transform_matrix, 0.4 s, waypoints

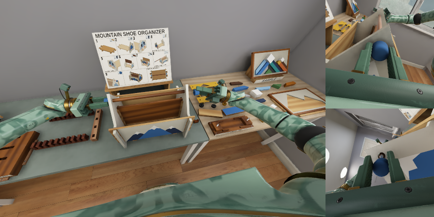R 496 -262 262, 31 93 17, 49 0 -87, 27. L 502 174 261, -2 -100 -1, -99 2 14, 28. Base. Camera 127 -15 628, 61 -12 -78, -19 -98 0
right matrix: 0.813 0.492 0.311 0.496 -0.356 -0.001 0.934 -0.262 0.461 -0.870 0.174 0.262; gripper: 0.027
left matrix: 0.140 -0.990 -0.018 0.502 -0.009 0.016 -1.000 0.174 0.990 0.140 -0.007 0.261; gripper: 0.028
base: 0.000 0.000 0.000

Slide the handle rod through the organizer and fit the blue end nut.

right matrix: 0.809 0.494 0.319 0.501 -0.370 0.007 0.929 -0.250 0.457 -0.869 0.189 0.265; gripper: 0.017
left matrix: 0.836 -0.548 -0.021 0.502 -0.020 0.008 -1.000 0.173 0.548 0.837 -0.005 0.261; gripper: 0.000
